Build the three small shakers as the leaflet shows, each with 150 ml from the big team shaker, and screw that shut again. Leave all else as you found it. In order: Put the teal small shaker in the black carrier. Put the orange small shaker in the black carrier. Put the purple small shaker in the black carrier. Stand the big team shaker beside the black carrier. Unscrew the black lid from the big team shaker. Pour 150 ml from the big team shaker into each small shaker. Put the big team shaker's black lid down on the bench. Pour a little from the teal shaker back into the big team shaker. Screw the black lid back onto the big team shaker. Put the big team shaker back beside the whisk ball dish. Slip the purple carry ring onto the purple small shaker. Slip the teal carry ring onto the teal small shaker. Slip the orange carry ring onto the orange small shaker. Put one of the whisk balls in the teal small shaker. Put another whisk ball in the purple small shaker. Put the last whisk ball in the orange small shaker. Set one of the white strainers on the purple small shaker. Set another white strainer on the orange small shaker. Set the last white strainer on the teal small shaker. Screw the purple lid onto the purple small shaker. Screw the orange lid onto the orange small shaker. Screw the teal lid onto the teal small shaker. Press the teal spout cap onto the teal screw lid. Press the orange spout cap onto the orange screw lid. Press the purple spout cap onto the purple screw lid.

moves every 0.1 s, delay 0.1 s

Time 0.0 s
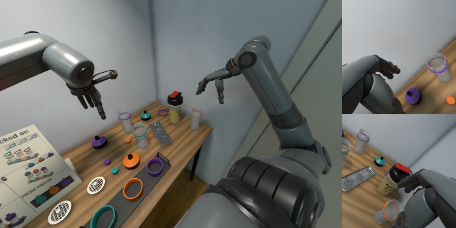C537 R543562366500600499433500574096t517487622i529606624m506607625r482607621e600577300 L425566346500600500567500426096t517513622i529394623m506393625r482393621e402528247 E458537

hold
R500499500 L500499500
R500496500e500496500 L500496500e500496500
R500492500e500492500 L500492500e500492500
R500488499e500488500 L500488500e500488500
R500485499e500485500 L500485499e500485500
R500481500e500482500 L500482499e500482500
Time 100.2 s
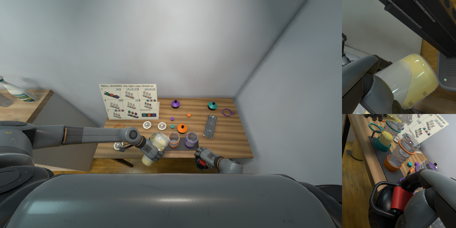C558 R547685283500600500439500579092t517487621i528595624m506595625r484586622e611586210 L477677293519595523428497569051t520491622i527419624m506428627r485423620e388576279 E500558

L518501499
R500500499 L510500499
hold
hold
hold
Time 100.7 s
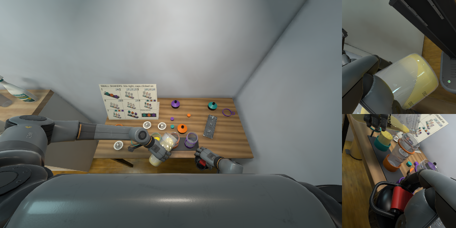C558 R547685283500600500439500579092t517487621i528595625m506595625r484586622e611587210 L485678292518596521428498569051t520491622i527419624m506428627r485423620e394579284 E500558

hold
hold
hold
L500496499497500502500
L499494498494500505500
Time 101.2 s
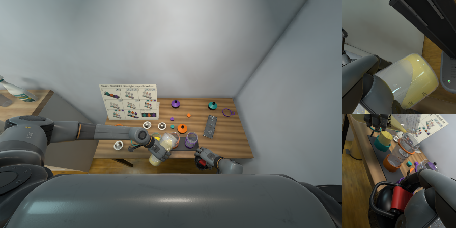C558 R547685283500600500439500579092t517487621i528595625m506595625r484586622e611587209 L485678292518596522428498569051t520491622i527419624m506428627r485423620e394579284 E500558

L499492499494500506500
L499492499494500505500
L500492499494500505500
L500493500494500505500
L500495500496500504500
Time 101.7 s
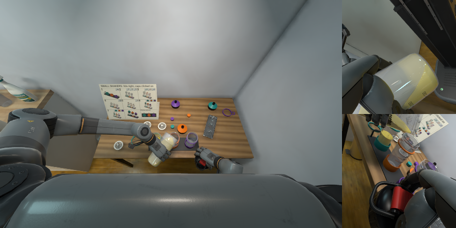C558 R547685283500600500439500579092t517487621i528595625m506595625r484586622e611587209 L484675291509599511428499569051t520491622i527419624m506428627r485423620e397576289 E500558

L500497500
L500498499499500500500
L500498499499500500500
hold
L500498500
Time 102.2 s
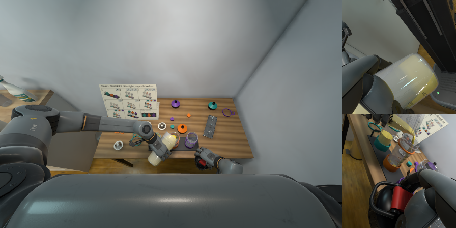C558 R547685283500600500439500579092t517487621i528595625m506595625r484586622e611587209 L484674291505600506428499569051t520491622i527419624m506428627r485423620e398575291 E500558

L500497500499500501500
hold
hold
hold
L500498500499500501500
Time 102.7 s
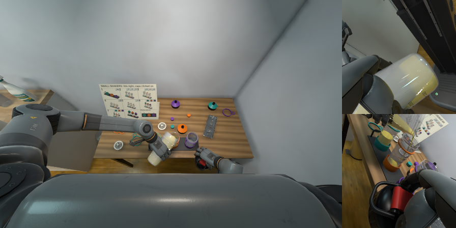C558 R547685283500600500439500579092t517487621i528595625m506595625r484586622e611587209 L484674291504600505428499569051t520491622i527419624m506428627r485423620e399575291 E500558

hold
L500498500
L500498499
L500497499499500500500
L499498500499500501500
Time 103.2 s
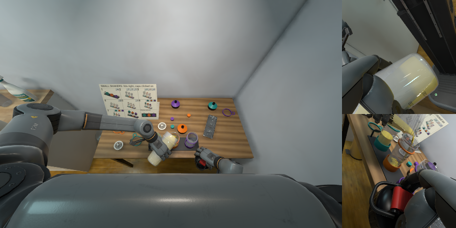C558 R547685283500600500439500579092t517487621i528595625m506595625r484586622e611587209 L484673291503600504428499569051t520491622i527419624m506428627r485423620e399575292 E500558

L500498500
hold
hold
hold
hold
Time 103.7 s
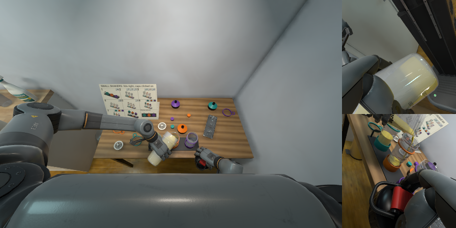C558 R547685283500600500439500579092t517487621i528595625m506595625r484586622e611587209 L484673291502600503428499569051t520491622i527419624m506428627r485423620e399575292 E500558

hold
L500498500499500500500
L500497500498500501500
hold
L500498500499500501500
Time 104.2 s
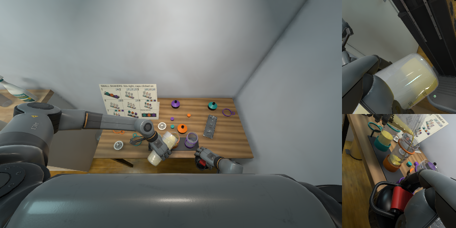C558 R547685283500600500439500579092t517487621i528595625m506595625r484586622e611587210 L484672291502600502428500569051t520491622i527419624m506428627r485423620e400575293 E500558

hold
hold
hold
hold
hold
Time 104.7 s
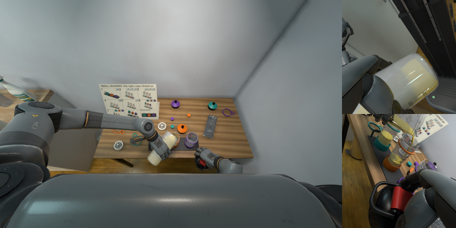C558 R547685283500600500439500579092t517487621i528595625m506595625r484586622e611587209 L484672291501600501428500569051t520491622i527419624m506428627r485423620e400575293 E500558

hold
hold
hold
hold
L500499499501500500500
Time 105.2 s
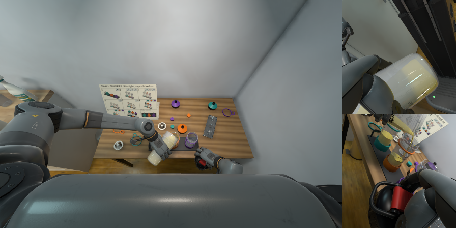C558 R547685283500600500439500579092t517487621i528595625m506595625r484586622e611587209 L484672291501600501428500569051t520491622i527419624m506428627r485423620e400575293 E500558

L500503499504500497500
L500506500507500494500
L499508500508500493500
L499508500509500493500
L500507500508500494500
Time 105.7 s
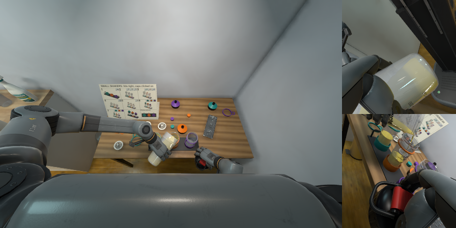C558 R547685283500600500439500579092t517487621i528595625m506595625r484586622e611587209 L484675291508599509428499569051t520491622i527419624m506428627r485423620e397576290 E500558

L501505501506500495500
hold
L500500500501500499500
hold
hold
